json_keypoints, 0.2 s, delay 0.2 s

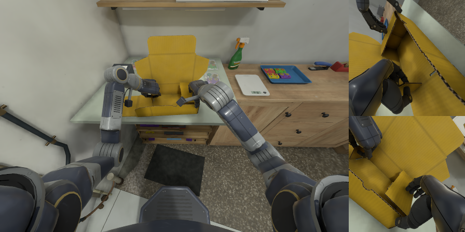R 529 -83 88, 30 -3 -95, 93 24 29, 70, tips 14 2 124, 19 88 125, 4 86 125, -12 81 122, -27 82 110. L 586 126 35, 41 7 -91, -16 99 0, 0, tips 15 -35 106, 20 -48 107, 7 -46 60, -10 -43 56, -22 -41 51. Base. Camera 100 -1 506, 60 1 -80, 2 -100 0
{"right": {"points": [492.8, -79.5, 202.1, 487.4, -93.5, 74.8, 570.7, -71.8, 100.6], "thumb": [14.0, 2.3, 124.1], "index": [19.3, 87.9, 125.3], "middle": [4.0, 86.3, 125.1], "ring": [-12.2, 80.7, 121.7], "little": [-27.5, 82.4, 109.5]}, "left": {"points": [536.6, 117.5, 143.8, 584.8, 135.4, 34.9, 587.9, 115.6, 34.9], "thumb": [15.2, -34.8, 106.2], "index": [19.6, -48.4, 107.0], "middle": [6.6, -45.9, 59.8], "ring": [-10.4, -42.5, 55.8], "little": [-21.9, -41.5, 50.7]}, "base": [0.0, 0.0, 0.000]}

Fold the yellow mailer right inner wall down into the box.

{"right": {"points": [506.3, -61.3, 194.4, 496.9, -86.0, 71.6, 565.0, -58.1, 83.3], "thumb": [15.1, 5.5, 124.2], "index": [21.1, 83.5, 125.4], "middle": [4.2, 86.4, 125.2], "ring": [-12.2, 81.2, 121.6], "little": [-27.4, 82.8, 109.5]}, "left": {"points": [540.1, 118.9, 121.1, 584.9, 135.7, 10.6, 587.9, 115.9, 10.6], "thumb": [20.4, -56.1, 93.9], "index": [23.7, -32.5, 94.3], "middle": [6.8, -45.4, 62.5], "ring": [-10.7, -42.8, 55.6], "little": [-21.5, -41.5, 50.6]}, "base": [0.0, 0.1, 0.000]}
